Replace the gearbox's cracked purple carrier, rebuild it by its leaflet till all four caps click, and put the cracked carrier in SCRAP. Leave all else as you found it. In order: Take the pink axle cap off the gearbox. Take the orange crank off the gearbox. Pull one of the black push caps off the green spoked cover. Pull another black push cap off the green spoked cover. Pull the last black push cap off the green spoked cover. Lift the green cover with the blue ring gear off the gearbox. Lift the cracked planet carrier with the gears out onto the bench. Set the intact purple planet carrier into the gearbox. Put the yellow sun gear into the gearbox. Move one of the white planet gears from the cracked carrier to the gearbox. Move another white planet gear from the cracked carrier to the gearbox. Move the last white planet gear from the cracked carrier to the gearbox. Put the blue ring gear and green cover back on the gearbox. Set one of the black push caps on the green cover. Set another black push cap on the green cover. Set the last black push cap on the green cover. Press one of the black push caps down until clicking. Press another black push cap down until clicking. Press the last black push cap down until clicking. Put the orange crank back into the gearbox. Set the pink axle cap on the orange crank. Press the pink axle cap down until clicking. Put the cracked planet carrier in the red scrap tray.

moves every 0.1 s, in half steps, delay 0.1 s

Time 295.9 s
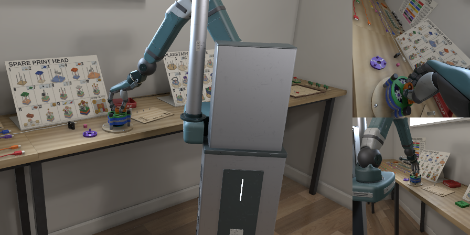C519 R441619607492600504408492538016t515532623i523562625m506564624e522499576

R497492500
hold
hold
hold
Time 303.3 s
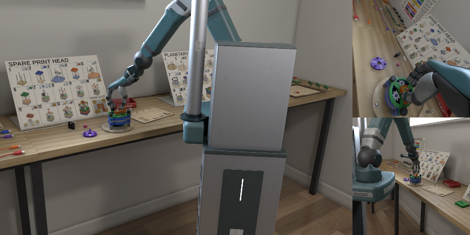C519 R440615607500600500408500539031t515525624i524570625m506570625e524498576

hold
R500490500t500501500i500498500m501498500
R497478500t500502500i500499500m500499500
R483468499500498500500t501507499i500497499m500497499
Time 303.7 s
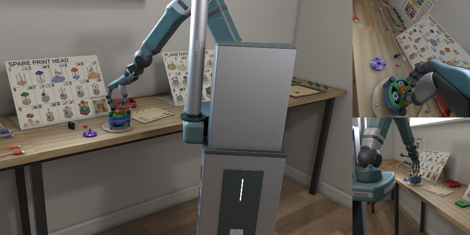C519 R440614607500600500408500539030t515525624i524569625m506569625e525498575

R466470498500496500500t500501500i500499500m500499500
R440484498500494500500t500506499i500497499m500496499
R422502499500494500500t500499500i500501500m500500501
R412518499500494500500t500506499i500498500m500497499
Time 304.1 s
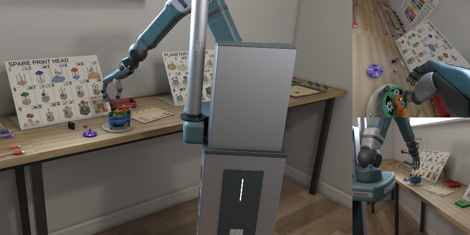C519 R431609607500600500407500536022t515529623i524567625m506566625e520500576

R413532497500494500500t500499501i500501501m500500501
R426554497t500505499i500498500m500497499
R440574498500496503500t500496501i500501500m500501500
R453578498i500499500m500501500
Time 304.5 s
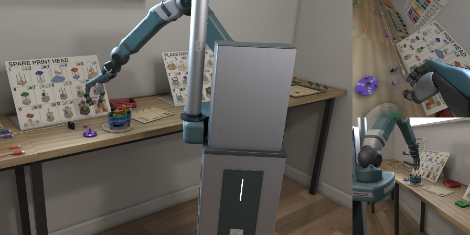C519 R414618607501600500406501533019t515532623i524566625m506565625e506512579

R463572499500498503500
R476552498
R486532499
R494514498500498500500
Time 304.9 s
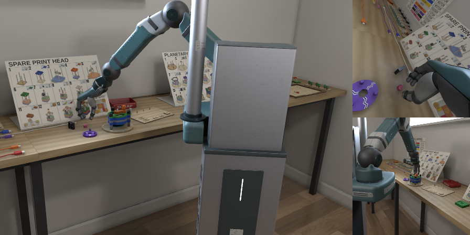C519 R407631607500600500405500532023t515528624i524566625m506566625e498520581

hold
hold
Ri500501500
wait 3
R499510494
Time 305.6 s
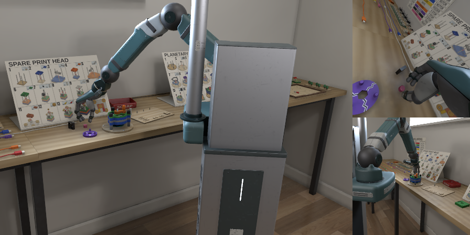C519 R406632606500600500405500531024t515528624i524567625m506566625e497521581

R499520492
R498526493500498500500
R500526497
R501516498
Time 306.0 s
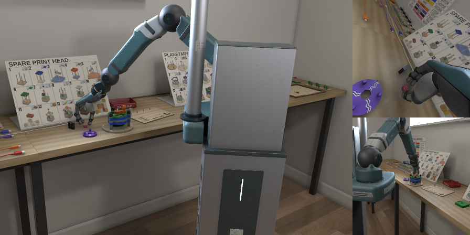C519 R406636605500600500405500530024t515528624i524567625m506566625e495523581

hold
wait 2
Rt500504500i500496500m500496500
hold
R500500500t500504500i500496500m500496500
